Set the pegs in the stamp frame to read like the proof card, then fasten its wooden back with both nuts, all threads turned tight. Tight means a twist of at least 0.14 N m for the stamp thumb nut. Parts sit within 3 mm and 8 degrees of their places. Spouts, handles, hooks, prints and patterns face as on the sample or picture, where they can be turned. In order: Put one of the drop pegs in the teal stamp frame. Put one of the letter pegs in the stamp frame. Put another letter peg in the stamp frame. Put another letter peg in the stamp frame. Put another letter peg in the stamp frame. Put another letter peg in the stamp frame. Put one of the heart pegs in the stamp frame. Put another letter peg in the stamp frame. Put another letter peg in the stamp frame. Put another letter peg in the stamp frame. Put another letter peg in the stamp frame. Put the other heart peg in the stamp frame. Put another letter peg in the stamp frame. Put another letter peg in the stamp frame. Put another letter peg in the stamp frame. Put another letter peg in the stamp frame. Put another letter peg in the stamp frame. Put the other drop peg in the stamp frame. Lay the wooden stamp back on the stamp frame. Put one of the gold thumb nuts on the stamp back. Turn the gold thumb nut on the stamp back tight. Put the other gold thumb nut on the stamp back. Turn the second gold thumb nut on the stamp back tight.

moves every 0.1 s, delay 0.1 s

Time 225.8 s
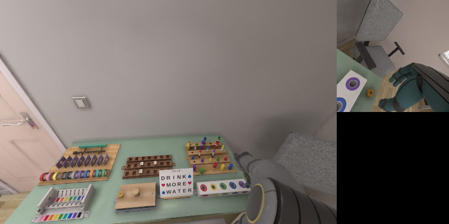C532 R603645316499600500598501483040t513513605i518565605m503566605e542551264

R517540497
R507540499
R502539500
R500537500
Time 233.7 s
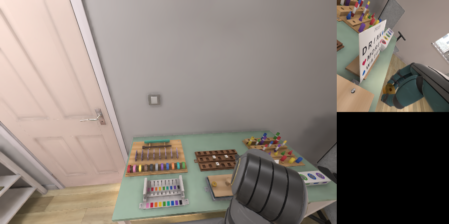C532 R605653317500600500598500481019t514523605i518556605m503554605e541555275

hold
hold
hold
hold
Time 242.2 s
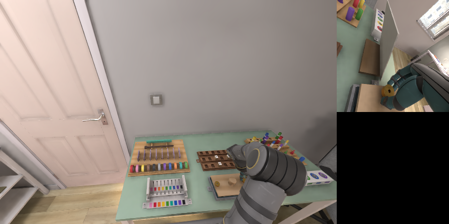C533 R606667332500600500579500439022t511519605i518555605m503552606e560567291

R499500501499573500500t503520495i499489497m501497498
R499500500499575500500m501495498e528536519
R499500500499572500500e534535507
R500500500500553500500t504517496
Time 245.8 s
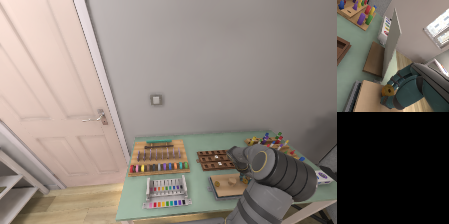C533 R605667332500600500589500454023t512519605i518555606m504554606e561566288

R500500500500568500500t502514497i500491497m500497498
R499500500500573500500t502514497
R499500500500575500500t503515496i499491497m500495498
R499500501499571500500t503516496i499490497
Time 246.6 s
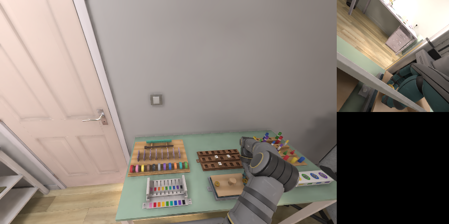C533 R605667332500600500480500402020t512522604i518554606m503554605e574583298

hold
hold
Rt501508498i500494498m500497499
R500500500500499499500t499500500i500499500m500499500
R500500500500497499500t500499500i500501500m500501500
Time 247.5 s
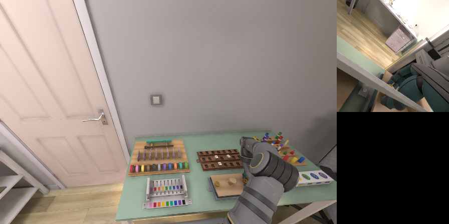C533 R605667332500600500489500401026t512519605i518557606m503557606e573582298

R501499500501442500500t501497500
R501499500500431500500i500504500
R500499501500427500500
R500499501499425500500
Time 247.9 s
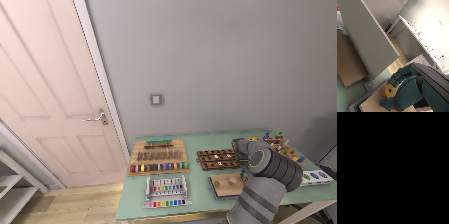C533 R606667332500600500544500410034t512516605i518563606m503562606e569576296

R499499501500429500500t500501500
R498500500499447500500
R498500500
R499500500500488500500
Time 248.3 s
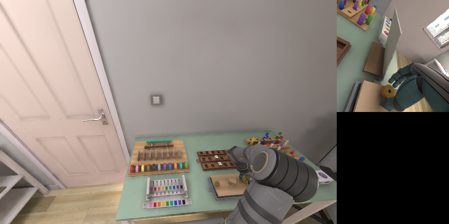C533 R605667332500600500593500464034t512516605i518563606m503563606e561565287

R500500501
hold
hold
R500500501500501500500t500505500i500493500m500494500
R500500500500503500500
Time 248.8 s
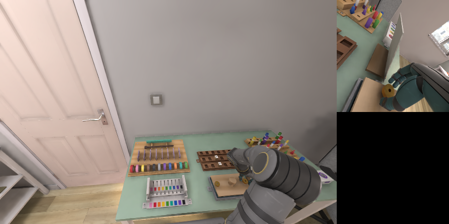C533 R605667332500600500594500467034t512516605i518563606m503563606e560565286

R500499500500505500500t500505500i500492500m500494500
R500499500500508500500t500505500i500492500m500494500
R500499500500515500500t500500499i500497500m500494500
R500500500500524500500i500498499m500494500
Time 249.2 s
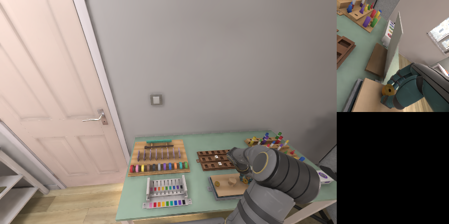C533 R605667332500600500592500462022t512520605i518555607m503555606e561565287

R500500500500540500500t501504499i499493498m500499499
R500500500500556500500t501511498i499490497m501498498
R499500500500568500500t502515497i499489497m501497498
R499500501500573500500t502516497i499489497
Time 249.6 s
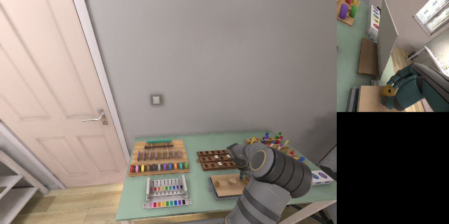C533 R606667332500600501567500426021t511520604i518553606m503553605e566572293

R499500501499575500500t503517496i499488496m500496498
R499500501499571500500t504517496i499487496m500495498e528535511
R499500501499552501500
R500500501500530501500
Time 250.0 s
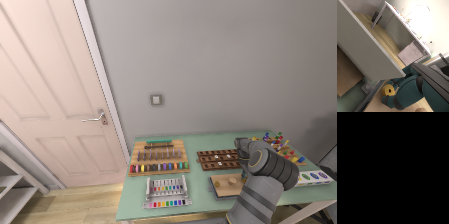C533 R605667332501600500494500400020t511522604i518554606m504554605e573582298

hold
hold
hold
hold
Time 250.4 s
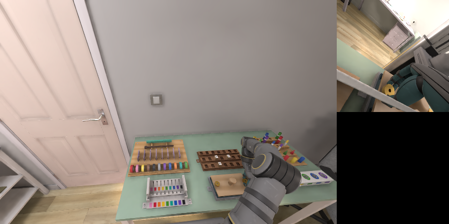C533 R605667332500600500477500403020t512522605i518554606m504554605e575584298

Rt502508498i500493498m500497499
Rt500499500i500499500m500499500
R500500501500497499500i500501500m500501500
R500500500500494499500t500499500i500502500m500502500
R500500500500485500500t500498500i500502500m500502500
R500500500500475500500t500497500i500502500m500503500
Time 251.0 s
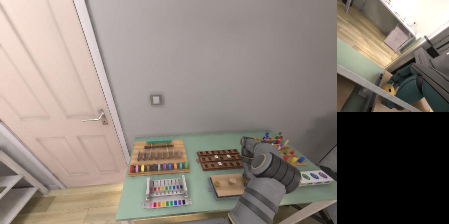C533 R605667332500600500482500402024t511520605i518557607m503556606e574583298

R501500500500457500500t501494500i499508499m500507500
R501499501500442500500t501496500i499506499
R500499501500431500500t501499500
R500499501500427500500
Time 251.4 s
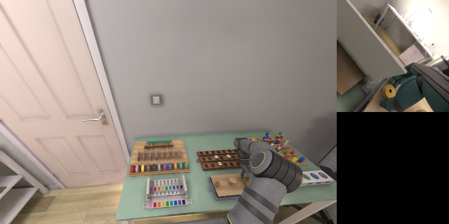C533 R605667332500600500535500406035t512515605i517563606m503562606e570576295

R500499500500425500500i500499500
R499499500500429500500
R498500500499447500500
hold
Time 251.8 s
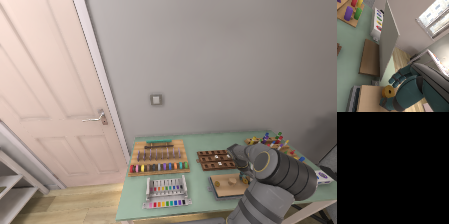C533 R606667332500600500587500451034t512516605i517562606m503563606e564568289

R499500501500488500500
hold
hold
hold
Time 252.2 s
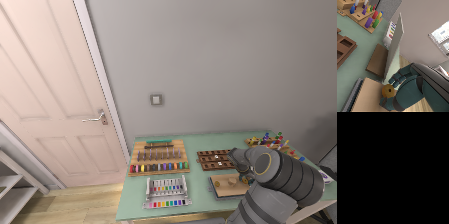C533 R605667332500600500594500467034t512516605i517562606m503563606e561565285

R500500500500501500500t500505500i500494500m500494500
R500500500500503500500
R500500500500505500500t500505500i500494500m500494500
R500500500500508500500t501500500i500494500m500494500
R501500501500515500500i500494500m500494500
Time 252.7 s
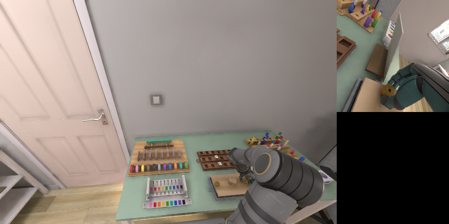C533 R605667332500600500593500464024t512520605i517556606m503556606e561565286

R500500500500524500500i500499500m500494500
R500500501500540500500t500503499i500497499m500499499
R499500500500556500500t501509498i500494498m500498498
R499500501500568500500t501515497i500490497m500497498
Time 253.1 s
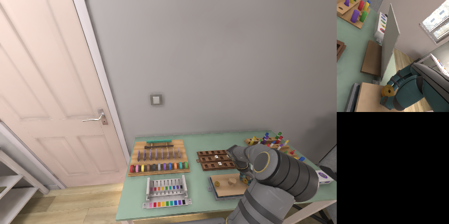C533 R606667332500600500583500445023t512518605i518554606m503553606e563568289

R499500500499573500500t502517496i500488496m500494498
R499500500499574500500t503516496
R499500500499571501500
R499500501500552500500
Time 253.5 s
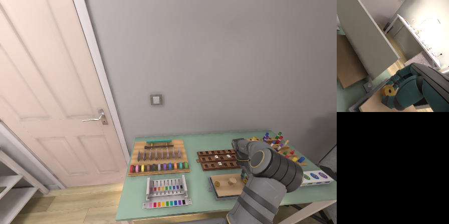C533 R605667332500600500522500402019t511521604i519553605m503553605e570577296

R500499501500530500500t504515496
hold
R500500501
hold
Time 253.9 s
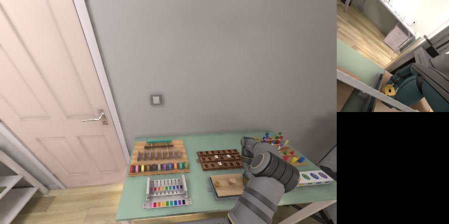C533 R605667332500600500477500403019t512521604i519553606m503553606e574583298

hold
Rt502508499i499494499m500497499
Rt499500500i500499500m500499500
R500500501500497500500t500499500i500501500m500501500
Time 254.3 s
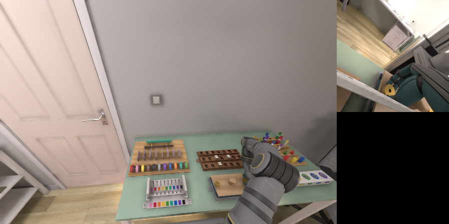C533 R605667332500600500476500403019t512521604i519553606m503553606e574583298

R500500501500494500500t500498500i500501500m500502500
R500500501500485500500t501498500i500502500m500502500
R500500500500474500500t500497500i500502500m500503500
R500500500500457500500t500495500i500508499m500508500
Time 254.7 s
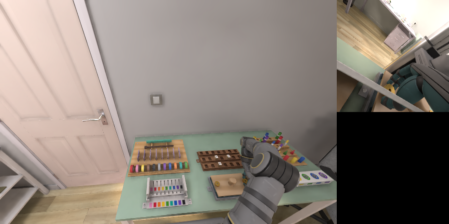C533 R605667332500600500485500401025t512519604i519556606m503556606e573582298

R501499500500442500500t501497500i499507499
R501499501500431500500t501499500i499505499m501504499
R500499501500427500500i499501500e479466475
R500499501500425500500
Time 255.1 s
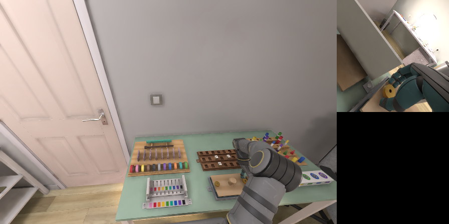C533 R606667332500600500535500406034t512516604i518563605m503563606e569576296

R499499501500428500500
R498499500499447500500
hold
hold
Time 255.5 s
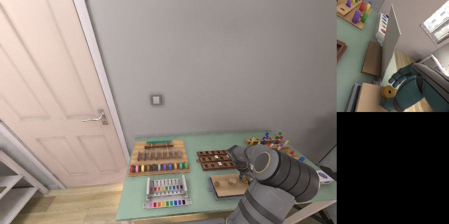C533 R606667332500600500590500457034t513516604i518563605m504562605e562566287

R500500501500497500500
hold
hold
R500500500
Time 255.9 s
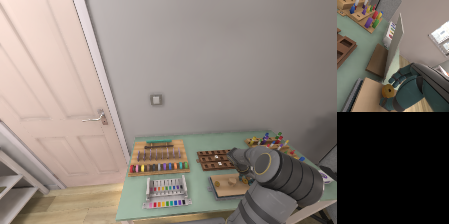C533 R605667332500600500594500467034t513516604i518563605m504562605e561565286

R500500500500501500500t500505500i500495500m500495500
R500500500500502500500
R500500500500504500500t500505500i500495500
R500500500500506500500t500504500i500495500m500495500
R500500500500511500500t500499500i500495500
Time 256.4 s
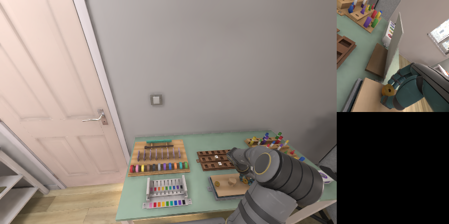C533 R605667332500600500594500465025t513520605i518557605m504557605e561565286

R500500500500518500500i500494500m500495500
R500500500500532500500i500500499m500495500
R500500500500548500500m500495500
R499500501500563500500t501506499i499495499m500500499
